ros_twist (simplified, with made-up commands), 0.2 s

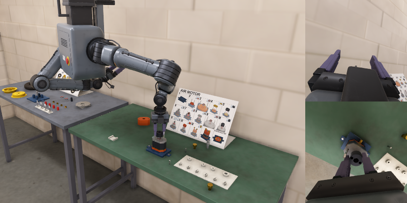R 315 -319 971, 0 0 -100, 90 -43 0, 37. L 328 233 1246, 86 0 51, 0 -100 0, 94. Base. Camera -401 -1396 1640, 49 80 -35, 85 -52 2

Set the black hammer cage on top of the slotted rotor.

right_twist: {linear: {x: -0.002, y: -0.005, z: -0.019}, angular: {x: -0.01, y: -0.04, z: 0.04}}
right_gripper: {position: 0.000}
left_twist: {linear: {x: 0.000, y: 0.000, z: 0.000}, angular: {x: 0.00, y: 0.00, z: 0.00}}
left_gripper: {position: 0.094}
cmd_vel: {linear: {x: 0.000, y: 0.000}, angular: {z: 0.00}}
